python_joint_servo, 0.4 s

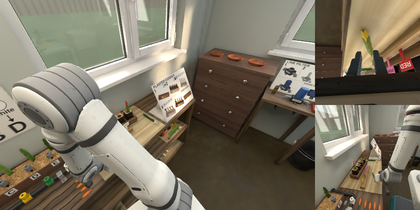R joints -36 27 141 -81 41 -12, 420 81 73, 42 -50 -76, 82 57 7, 24. Torso joints 408. Camera -7 100 730, 63 -45 -64, -59 -81 0
arm.servo_j([-0.624, 0.473, 2.463, -1.406, 0.716, -0.203])
arm.gripper.move(0.024)
torso.move(0.408)

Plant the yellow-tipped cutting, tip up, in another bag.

arm.servo_j([-0.639, 0.490, 2.472, -1.453, 0.735, -0.265])
